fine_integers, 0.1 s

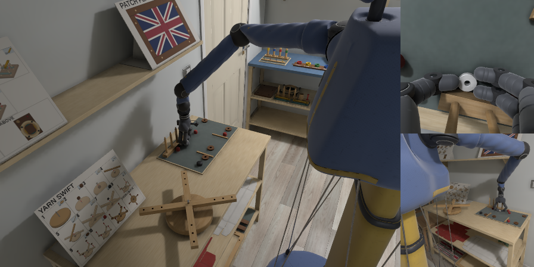R 823 -384 11, 0 0 -100, 1 100 0, 21, tips 0 -23 159, 15 19 160, -15 21 160. Base. Camera 282 994 1112, 25 -78 -58, -96 -28 -4
82253,-38385,1052,-112,-31376,15,2067,0,-2326,15898,1517,1900,16025,-1517,2082,16028,0,0,0

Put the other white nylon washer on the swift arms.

82174,-38414,873,-112,-31357,28,2160,0,-2583,15875,1517,1400,16025,-1517,2219,16004,1,2,-1
